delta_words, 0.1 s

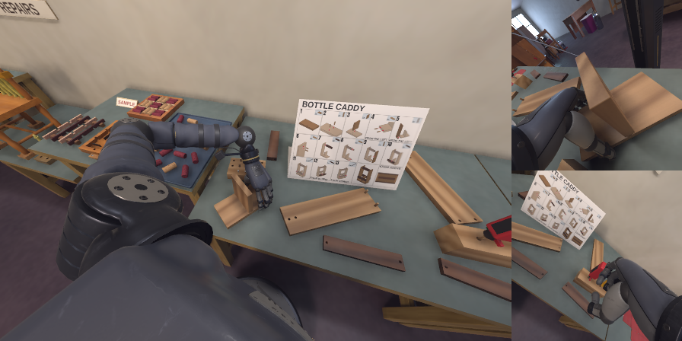R 546 253 10, 0 100 0, 19 0 98, 7, tips 18 31 106, 18 62 107, 7 44 74, -10 41 66, -21 39 60. L -8 553 326, -9 99 -12, -56 5 83, 95, tips 16 12 123, 21 -99 125, 4 -99 125, -13 -99 122, -28 -94 107. Base. Head 40 51. Camera 568, 0 77 63, 100 0 0

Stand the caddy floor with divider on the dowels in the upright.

R away 1t501500500i500500500m500500500r500500500l501500499 L left 1 up 2 tipnear 1 close 15t501456503i499525501m500514500r500504501l500503501 B500500500 E499500
